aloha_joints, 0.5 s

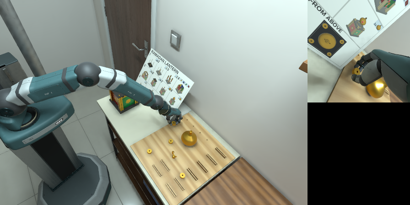R joints -53 67 67 8 -16, 490 584 45, 16 -7 -99, 41 91 0, 18, tips 16 31 123, 24 65 125, 6 63 124. Torso joints 738. Base. Camera 826 -14 943, -43 52 -73, 75 66 3
[-0.929, 1.166, 1.166, 0.143, -0.282, 0.18, 0.016, 0.031, 0.123, 0.024, 0.065, 0.125, 0.006, 0.063, 0.124, 0.738, 0.000, 0.000, 0.000]

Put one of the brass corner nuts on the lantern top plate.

[-1.035, 0.908, 1.508, 0.061, -0.285, 0.02, 0.018, 0.047, 0.118, 0.022, 0.054, 0.122, 0.006, 0.055, 0.121, 0.738, 0.000, 0.000, 0.000]
